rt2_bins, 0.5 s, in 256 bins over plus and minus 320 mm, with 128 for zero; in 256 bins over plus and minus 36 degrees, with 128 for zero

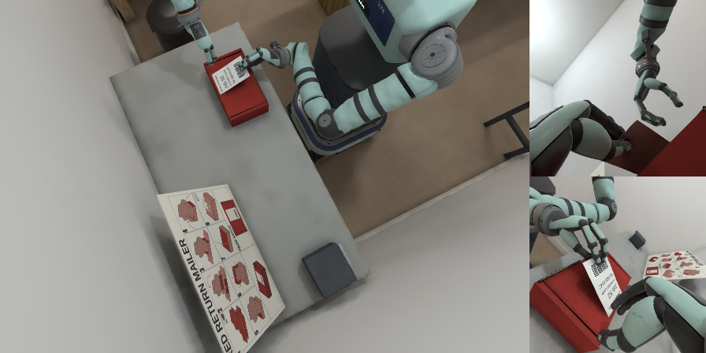R 577 -148 918, 0 2 -100, 1 100 2, 32, tips 13 17 104, 17 61 105, 4 62 105. L 497 -71 906, 97 1 -23, -23 -1 -97, 0, tips 12 -34 104, 18 -43 106, 3 -45 105. Base. Camera 660 413 1772, -8 -16 -98, -90 44 0

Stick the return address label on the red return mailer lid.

0 128 128 128 128 128 128 168 128 128 128 128 128 128 128 128 128 127 128 121 127 177 128 255 128 128 128 128 128 128 128 128 128 128 128 128
